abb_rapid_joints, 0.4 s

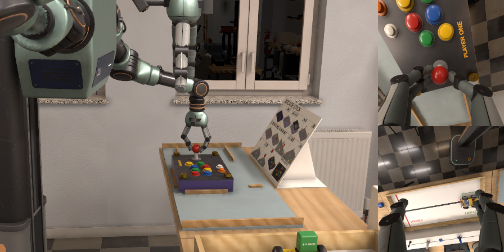R joints 28 97 125 -67 109 127, 330 -397 535, 0 0 -100, 0 100 0, 126, tips 0 -75 146, 12 74 147, -12 74 147. L joints -2 60 60 64 -74 -39, 354 674 109, 0 0 -100, -98 21 0, 25, tips 0 21 145, 12 -22 147, -12 -21 146. Torso joints 906. Base. Camera 357 -1232 649, -2 97 -23, 100 2 2
T_ROB_R: MoveAbsJ [28.4,97.5,125.4,-67.1,108.8,127.3], vmax, fine, tool0;
T_ROB_R: g_MoveTo 126.1;
T_ROB_R: Set_thumb [0.0,-74.9,145.6];
T_ROB_R: Set_index [11.5,73.7,146.7];
T_ROB_R: Set_middle [-11.5,73.7,146.7];
T_ROB_L: MoveAbsJ [-1.7,59.9,60.3,64.1,-73.8,-38.9], vmax, fine, tool0;
T_ROB_L: g_MoveTo 25.4;
T_ROB_L: Set_thumb [0.0,21.1,144.9];
T_ROB_L: Set_index [11.5,-21.9,146.6];
T_ROB_L: Set_middle [-11.5,-20.9,146.3];
Set_torso [906.4];
Set_base [0.0,0.0,0.0];

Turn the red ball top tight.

T_ROB_R: MoveAbsJ [29.5,95.5,125.4,-67.8,110.7,128.0], vmax, fine, tool0;
T_ROB_L: MoveAbsJ [-2.1,60.1,60.6,64.4,-73.8,-41.5], vmax, fine, tool0;
T_ROB_L: g_MoveTo 10.4;
T_ROB_L: Set_thumb [0.0,4.8,138.5];
T_ROB_L: Set_index [11.5,-7.3,142.0];
T_ROB_L: Set_middle [-11.5,-7.8,141.9];
Set_base [0.1,0.0,0.0];
